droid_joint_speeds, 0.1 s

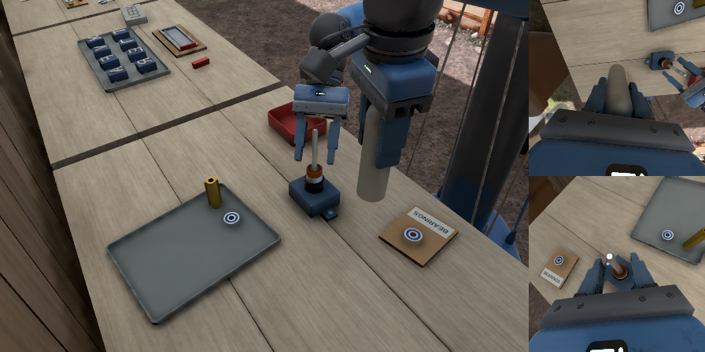R joints 4 -6 102 25 -57 144, 542 -165 115, 63 32 -71, 44 -90 0, 47. L joints -21 47 64 0 -111 166, 638 -5 274, -1 -1 -100, -59 -81 1, 37. Torso joints 818. Base. Camera 1015 163 591, -53 -52 -67, -65 76 -7

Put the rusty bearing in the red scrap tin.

[-0.02, 0.01, -0.25, 0.06, 0.22, -0.10, 0.50, 0.00, 0.01, -0.01, 0.00, 0.01, 0.00, 0.71, 0.000, 0.000, 0.000, 0.00]
